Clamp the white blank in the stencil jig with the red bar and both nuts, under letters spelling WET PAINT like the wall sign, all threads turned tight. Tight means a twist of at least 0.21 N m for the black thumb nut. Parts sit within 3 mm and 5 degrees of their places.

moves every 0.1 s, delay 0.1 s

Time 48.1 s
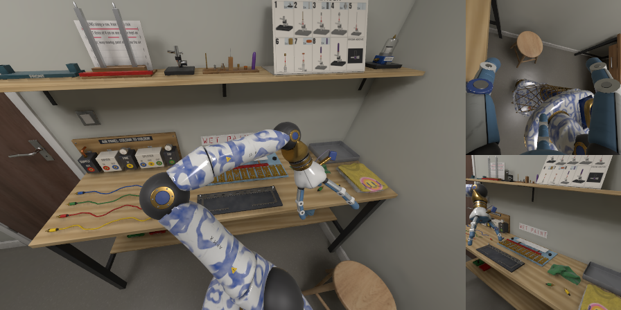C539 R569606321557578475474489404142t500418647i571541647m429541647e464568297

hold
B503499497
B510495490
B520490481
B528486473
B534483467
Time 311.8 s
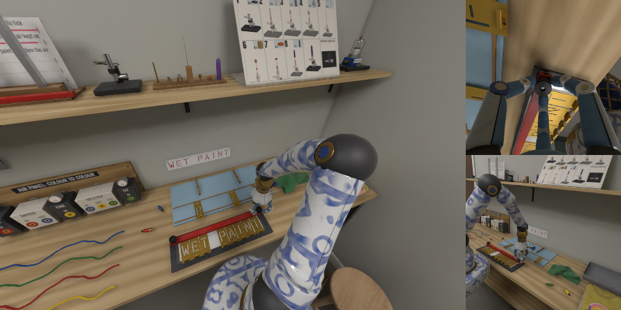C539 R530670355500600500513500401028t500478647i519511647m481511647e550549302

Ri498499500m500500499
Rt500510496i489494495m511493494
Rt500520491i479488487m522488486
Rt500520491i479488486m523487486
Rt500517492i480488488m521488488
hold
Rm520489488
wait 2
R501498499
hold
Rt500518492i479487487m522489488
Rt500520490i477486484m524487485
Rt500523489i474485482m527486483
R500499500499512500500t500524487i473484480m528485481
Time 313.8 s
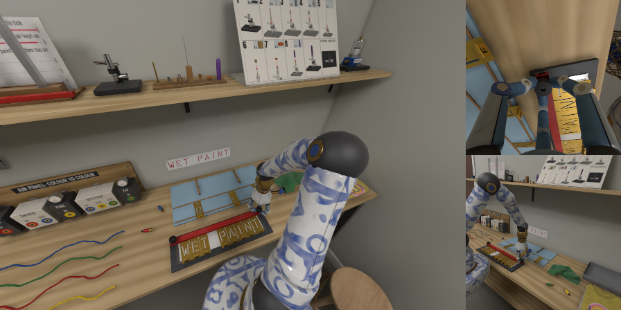C539 R529670355499600500464500407022t500480646i516509646m483509646e545548303

R500498499500550499500
R500498499499550499500
R500498499499551500500
R500498499500551500500
R500498499500550499500
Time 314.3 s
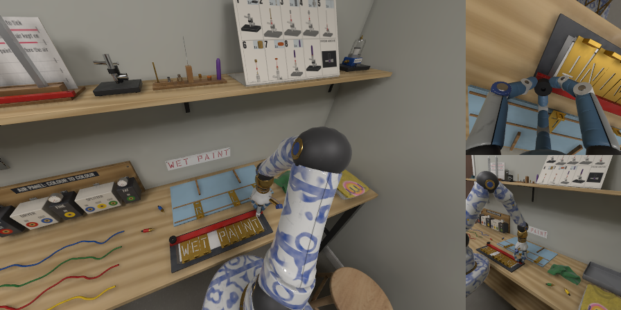C539 R529671355500600500401500486022t500481646i516510646m483509646e538546303

R499498499500550499500
R499498500500550499500
R500498500500550500500
R500498500500544500500
R500498500500533500500
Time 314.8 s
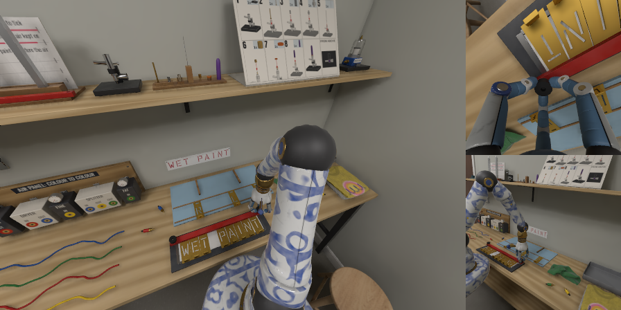C539 R529671355500600500432500573022t500481646i516509646m484509646e531545303

R499498500500525500500
R499498500500522499500t500517492i479487487m522490488
R499498500500521499500
R500498500500522500500t500520490i476485484m524488485
R500498500500522500500t500522488i474484481m527486482
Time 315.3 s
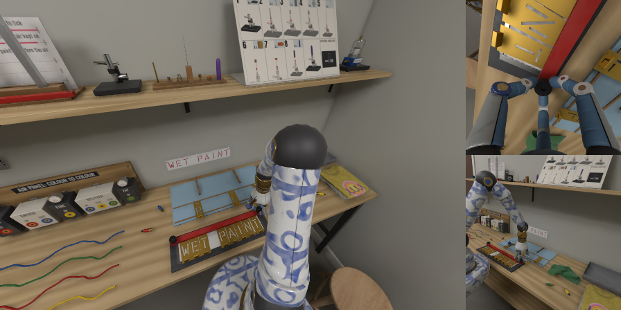C539 R529671355500600500473500596022t500480646i517509646m484510646e528545304

R499498501500522500500t500523488i472484480m528485482
R499498501500522500500t500518492i478488486m521489488
R499498501500522500500t500519491i477487485m522488487
R500498501500522500500t500521489i474486482m525487484e499499499
R500498501500522500500t500524487i472484480m527485481
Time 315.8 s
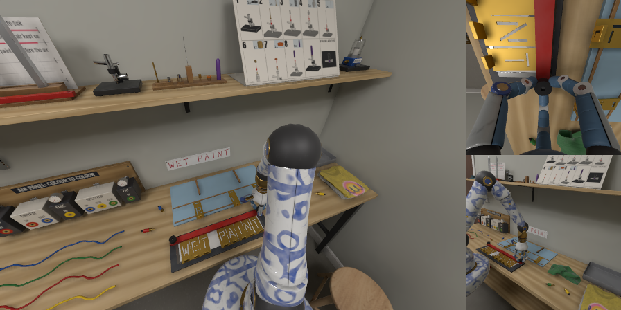C539 R529671355500600500520500598022t500480647i517509646m484510646e525545304

R500498501500522500500
R499498501500522499500
R499498501500522499500i471485480m526485482
R500498501501522500500
R500498501501522500500
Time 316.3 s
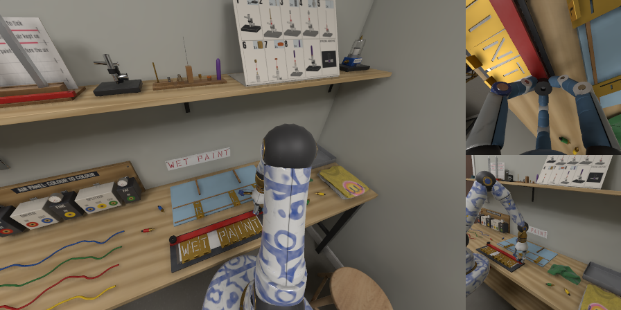C539 R530671355500600499555501584022t500480647i517509646m484510646e523545305

R500498501500522500500
R500498501500522499500
R500498501500523499500
R500498502500523500500
R501498502500522500500
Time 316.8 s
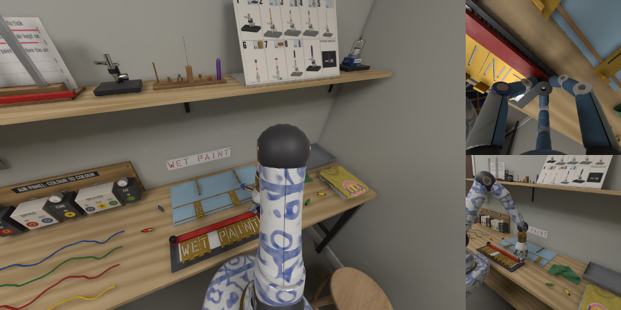C539 R530671355500600499587500550022t500480646i517508646m485510646e521545305

R501498501501522499500
R501498501501523499500i469489480m524481482
R501498501500523500500i469491480m523479482
R501497501500522500500i468493480m521477482
R502497501500522499500i468494480m521475482
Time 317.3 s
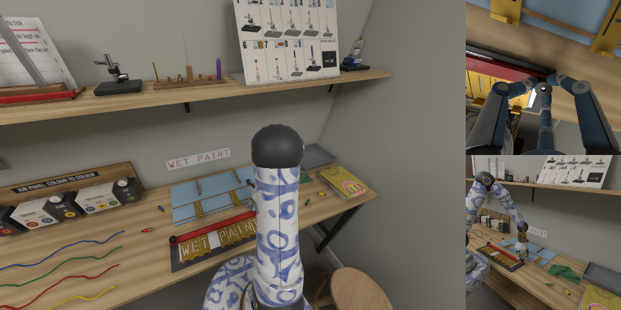C539 R529671355499600500600501509022t500481646i518504646m487514646e518545305

R502498500500523499500
R502497500500523499500t501522488i467496481m520474482
R502497500500523500500
R502497500501519500500t501522488i466497480m519472481
R502497500501513499500
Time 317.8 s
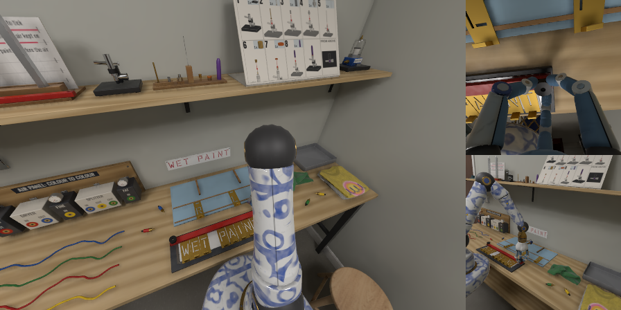C539 R530671355499600499595500467021t500481646i518504645m487514646e515546305

R501497500500510499500t501522488i466499481m519471481
R501497500500509500500t501522488i466500481m518470481
R501497499500508500500
R501497499500508499500t501522488i466501480m518468480
R501497499500508499500
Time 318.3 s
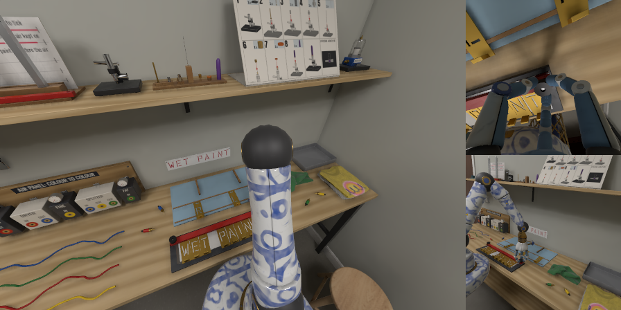C539 R530671355499600500588501452021t500481646i517504645m487514646e514546305

R500500499500498500500t501522488i465503481m517467480
Rt501522488
R500499499t501522488i465503481m517467479
R500499499t501522488m518467479
R500499499500501500500t501522488i466503481
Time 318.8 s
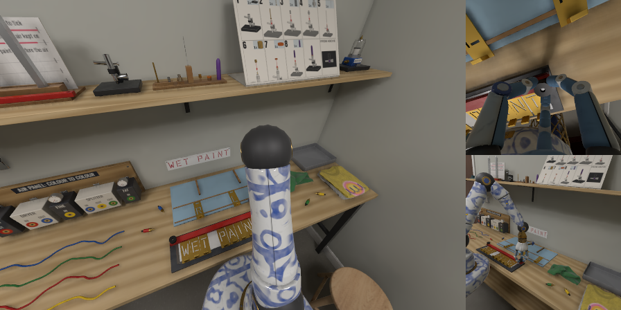C539 R530671355499600500587500451021t500481646i516505645m485513646e514546305

Rt501514494i477501490m513478489
Rt500502499i496500499m502496499
Rt500499500i501500500m499500500
Rt500499500i501501500m498500500
Rt500499500i500502500m498500500
Rt500498500i501503500m497500500
Rt500494500i503506500m494501500
Ri504508500m495500500
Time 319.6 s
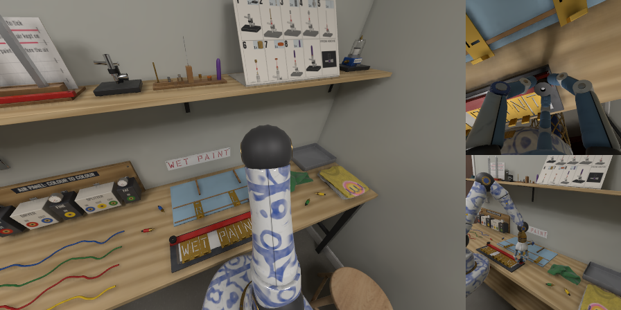C539 R530671355500600500587500450027t500478647i520505646m483515647e514546305

Rt500497500i503507500m496499500
Ri501504500
R500497500
R500490500m499499500
R497483500500497500500t500496500i504502500m495501500
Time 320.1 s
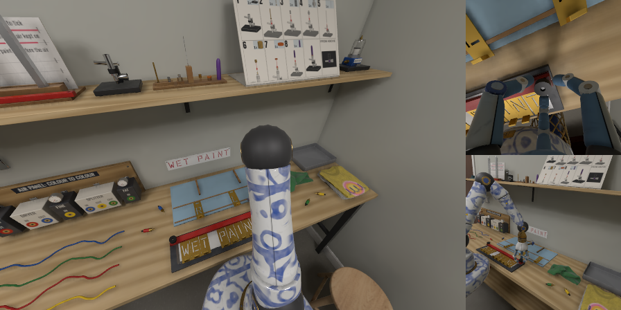C539 R530670355500600500586500450037t500474647i523513646m478514647e514546305

R492478500500489500500t500495500
R485477501500483500500t500496500
R475481500500481500500
R467487499500481500500
R464493499500481501500
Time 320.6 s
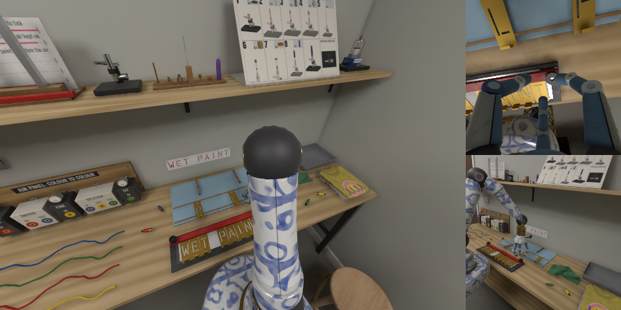C539 R524660355500600500594500466045t500469647i527515646m473515647e514542296

R463497498500481501500
R463499496500481500500
R463499495500481500500
R463500494500481501500
R463500493500481501500
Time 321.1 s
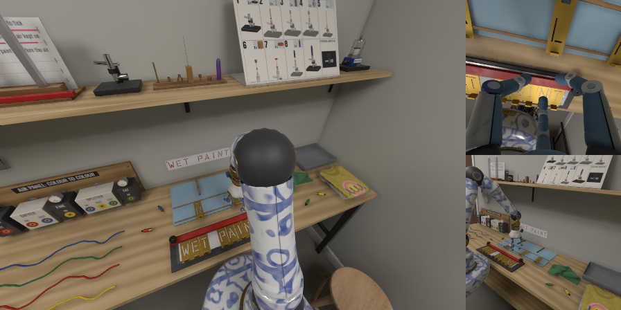C539 R502658354500600500600500506046t500469647i527515646m473515647e510541293

R464500492500481500500
R464500491500481500500
R464500490499481501500
R465499488499481501500
R466499487500481501500
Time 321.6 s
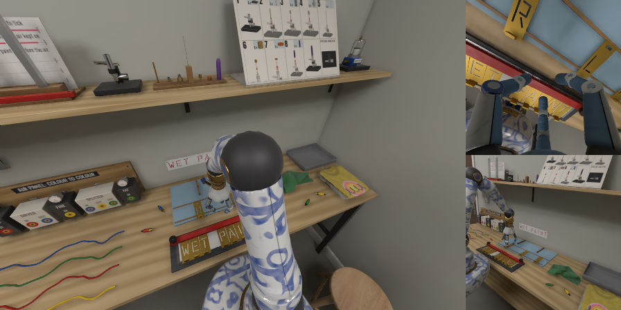C539 R481658349500600500591500542046t500469647i527515646m473515647e505542292

R466500485500481500500
R466500484500481500500
R466500484500481501500
R467500483500481501500
R468500482500481500500
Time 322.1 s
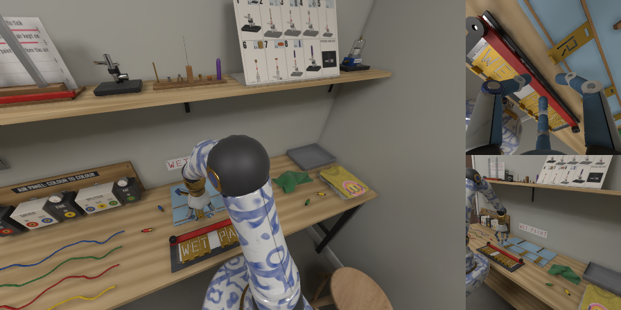C539 R464658341500600500572500569046t500469647i527515646m473515647e500543290

R469500481500481500500
R469501480500481501500
R470502479500481501500
R472504479500481500500
R477507481499481500500
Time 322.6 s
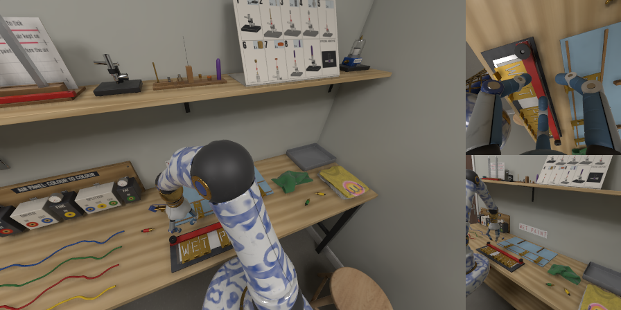C539 R446658331500600501542500591046t500469647i527515646m473515647e494544289

R481510485499484501500
R487512490500492501500
R493511494
R497506497
R499502499
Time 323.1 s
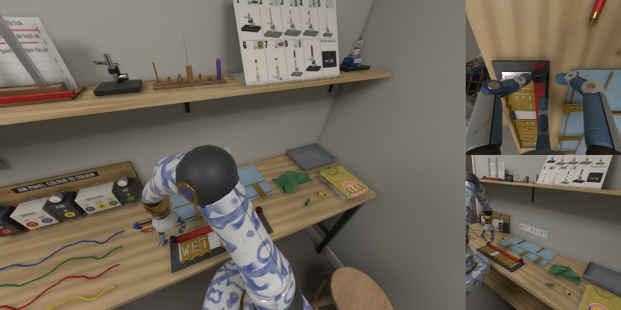C539 R435663322500600500517500598046t500469647i527515646m473515647e488547290

hold
hold
R501500500
hold
hold
R499503496500499499500
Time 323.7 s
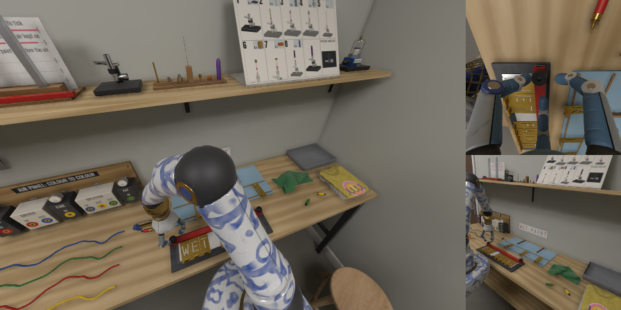C539 R435664322499600500518500598046t500469647i527515646m473515647e487547290

R499508493
R499511495
R500511498t500503500i498499500m503499500
R500509499t500505500i496498500m505498500
R500506500t500505500
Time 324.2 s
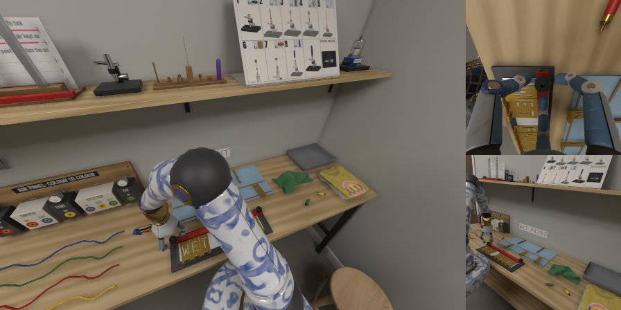C539 R435669320500600500517500599045t500470647i527515646m473515647e485549291

Rt500505500i496498500m505497500
Rt500505500i496498500m505497500
R500500500t500505500i496498500m505497500
Rt500505500i496498500m505497500
Rt500500499i496498501m505497500
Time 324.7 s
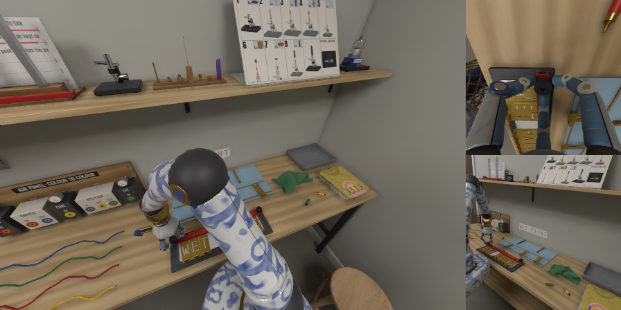C539 R435670320500600500517500599030t500477647i521512646m481511647e484549291

Rt500499499i496498500m501499499
Ri496497500
Rt500506498i494497497m508496496
R500500500500503500500t500514495i485491492m518490491
R500500499500519500500t500516493i482490489m521489489
R501499500500535500500t500517492i480489487m522487487
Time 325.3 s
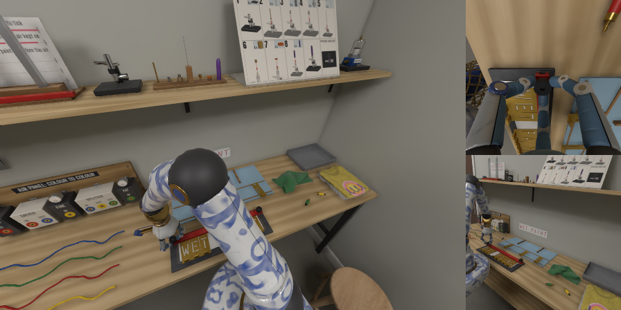C539 R435670320500600500519500598024t500479646i517509646m483510646e484549291

R501499500500542500500t500516493i479491488
R500499500501544500500i478492488
R500499499501545500500m520485488
R500499499501545500500
R500499499501544500500
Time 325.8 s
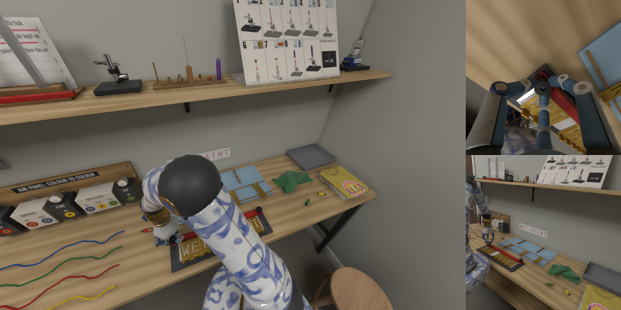C539 R435670320500600500576500565023t500480646i518508646m485511646e481549287

R500499499500544500500i478493488m520484487
R500499499500544500500t500516492i476492486m521484485
R500499499501541499500i476492487
R500499500501525499500t500515493i477493488m519484487
R500499500500509500500t500518492i474492486m522483485
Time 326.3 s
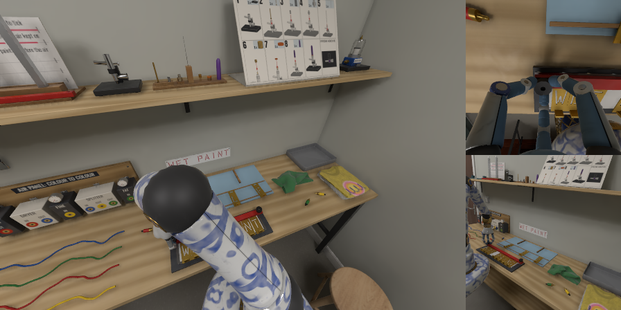C539 R435670319500600500599500486023t500480646i518508646m485510646e478550281

Rt500517492i475493487m520483486
Rt500519490i473492484m523482483
Rt500515493i479491489m519485488
Rt500505498i492497497m507495497
Rt500499500i501500500m500501500
Rt500499500i501501500m499501500
Rt500498500i501501500m498501500
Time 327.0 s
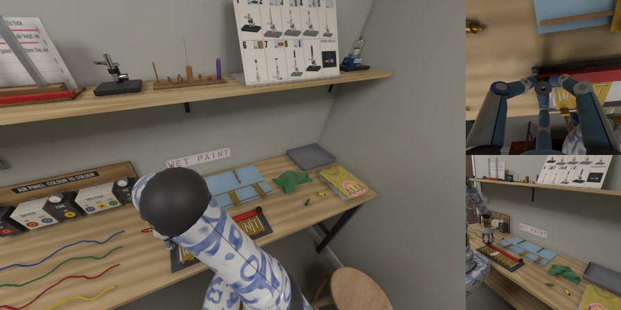C539 R435670319500600500596500472026t500479646i520509647m484512647e477550281

Rt500498500i501501500
Rt500495500i503503500m495502500
Rt500496500i503503499m494502499
Rt500498500
Ri501502500m497500500
hold
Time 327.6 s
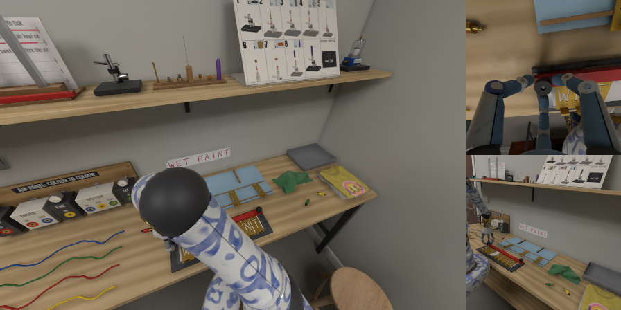C539 R435670319500600500596500471036t500473646i523512646m478514646e477550281

hold
R499500501500496500500
R499500501500477500500
R500500500500457500500
R500499500499449500500
R500499500499447500500
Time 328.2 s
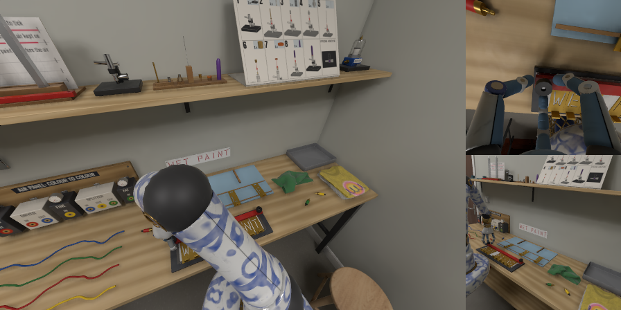C539 R435670319500600500600500505037t500474646i523513647m477513647e479550283

R500500500499447501500
R500500500499447501500
R500500500499447500500
R500500500499447500500
R501500500499447500500
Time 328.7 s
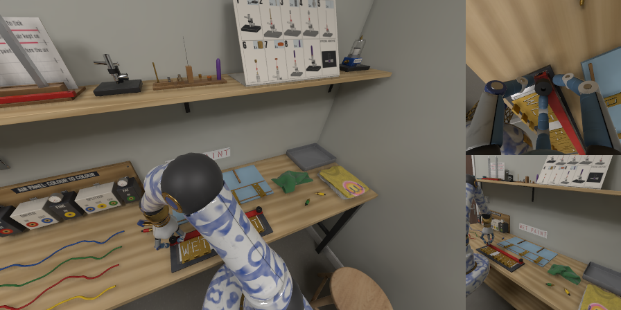C539 R434670319500600500557500582037t500474646i523513647m477513647e482549289

R501500500499447501500e509500514
R500500500499447501500
R500500500499447500500
R500500500499447500500
R500500500499447500500
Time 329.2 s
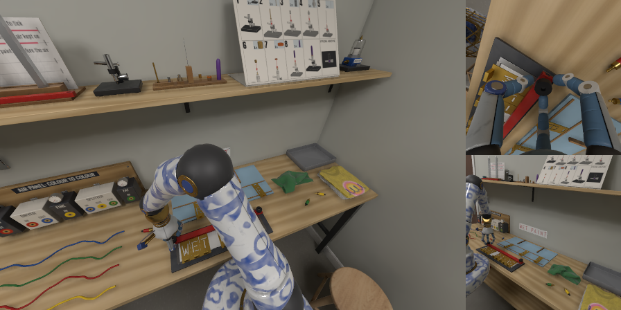C539 R435670319500600500450500587037t500474646i523513647m477513647e487550296

R500500500499447500500
R500500500499447500500
R500500500499447501500
R500500500499447501500
R500500500500447500500
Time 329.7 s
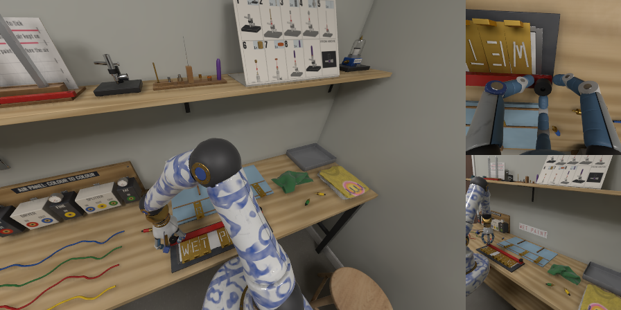C539 R435670319500600500400500503037t500474646i523513647m477513647e491551303

R500500499500447500500e509506516
R501500499499447500500
R500500500499447500500
R500500500499447500500
R500500500499447500500
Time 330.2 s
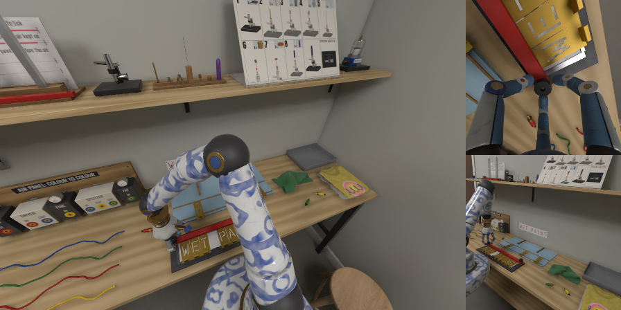C539 R435670319500600500437500423037t500474646i523513647m477513647e495554311

R501500500499447500500
R500500500499447501500t500502500i497499500m503498500
R500500500499447501500t500504500i495497500m504497500
R500500500499451500500t500504500m505497500
R500500500500470500500t500504500i495497500m505497500
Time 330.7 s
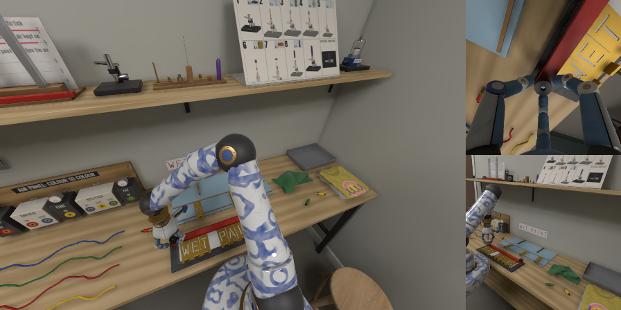C539 R435670320500600500533500405035t500475646i522513647m478513647e500560320

R500500499500490500500t500505500i495497500m505498500
Rt500499500i500500499m505497500
Rt500501499i498499499m501500499
R500500500t500510496i487492494m511494494
Rt500518492i478487488m519489488
Rt500518492i477487487m520489488
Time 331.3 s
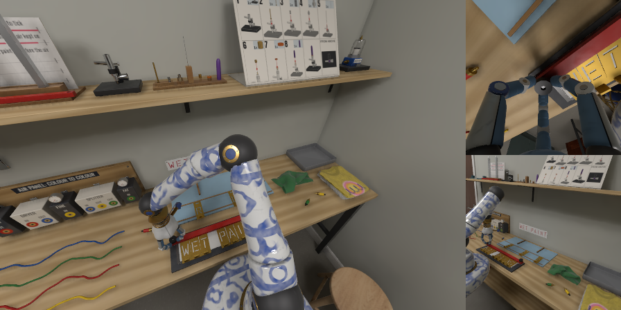C539 R435670319501600500565500424026t500477647i519511647m484509647e501561322

hold
R500499500500503500500t500520490i474485483m523487485
R500499500500517500500t500522489i471484481m525486483
R500499500501532500500t500523488i470483479m526485481
R500499500501538500500t500520490i472485482m523486484
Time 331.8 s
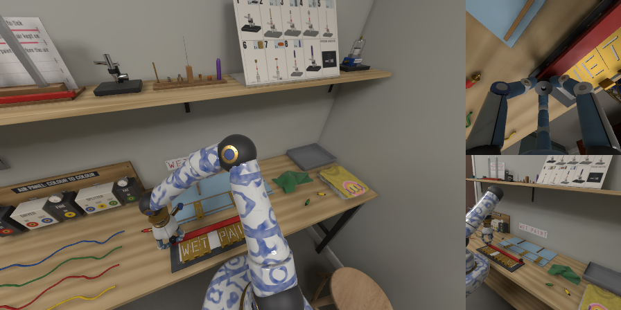C539 R435670319500600500550500413022t500480646i518510647m485508646e501561321

R500499500500539500500t500516493i477488487m518489489
R500499501500539500500
R500499501501538500500t500517492i476487486m520489488
R500499500501533500500t500520490i473486483m522487486
R500499500500526500500t500522489i470485481m524484483
